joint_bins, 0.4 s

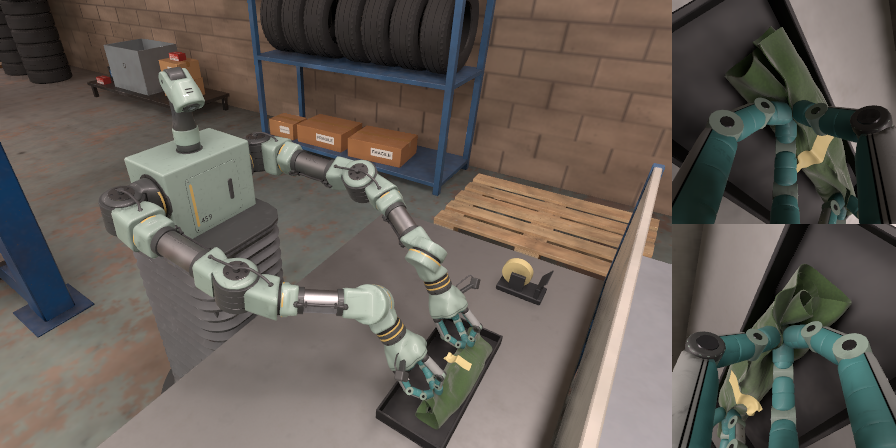R joints 80 1 -88 40 -138 59 33, 788 -19 53, 63 10 -77, -77 3 -63, 1, tips 0 -12 143, 8 3 143, -5 2 145. L joints 92 9 -121 41 -98 51 27, 786 144 52, 53 -2 -85, 85 4 53, 1, tips 0 16 142, 5 3 142, -3 0 145. Torso joints 307. Base. Camera 990 -604 854, -52 66 -54, 79 61 -1

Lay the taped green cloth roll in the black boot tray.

127 123 130 116 132 124 121 56 128 128 128 128 128 128 128 128 128 125 125 130 119 131 129 120 55 128 128 128 128 128 128 128 128 128 128 128 128 128
